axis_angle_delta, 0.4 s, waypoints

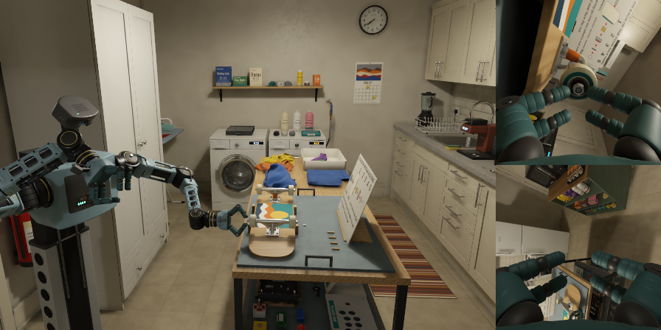R 540 -228 392, 79 0 -61, -57 -36 -74, 30, tips 19 -23 109, 19 23 109, -19 23 109, -19 -23 109. L 626 346 114, 92 38 0, -15 37 92, 19, tips 19 17 109, 19 -17 109, -19 -17 109, -19 17 109. Base. Camera 1278 -896 738, -45 85 -26, 89 46 -1

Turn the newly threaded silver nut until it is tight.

right position: 0.0 0.0 0.0; rotation: -0.91 -0.42 -0.05 0.2; gripper: 3.0; thumb: 0.0 0.0 0.0; index: 0.0 0.0 0.0; middle: 0.0 0.0 0.1; ring: 0.0 0.0 0.0
left position: -0.5 1.4 1.2; rotation: -0.92 -0.39 0.00 62.2; thumb: 0.0 0.0 0.0; index: 0.0 0.0 0.0; middle: 0.0 0.0 0.0; ring: 0.0 0.0 0.0
base: 0.0 0.0 0.0
